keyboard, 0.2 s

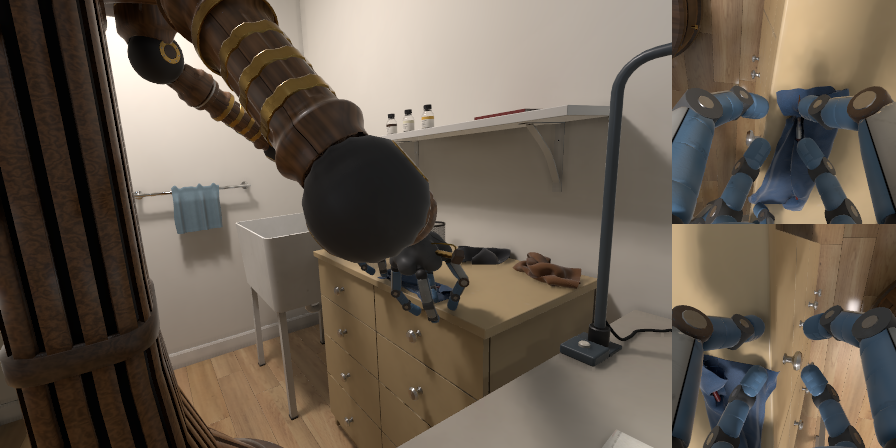R 197 334 718, 24 97 9, -94 21 28, 57, tips 0 -38 179, 38 0 178, 0 39 179, -39 0 179. L 114 305 930, 16 99 1, 10 -3 100, 46, tips 0 32 179, 33 0 179, 0 -33 179, -33 0 179. Base. Camera 494, -1 18 98, 100 7 0

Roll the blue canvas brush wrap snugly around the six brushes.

L> d3 f1 s2 k2 j1 x12 thumb 0 0 -3 index -3 0 -4 middle 0 3 -4 ring 3 0 -4
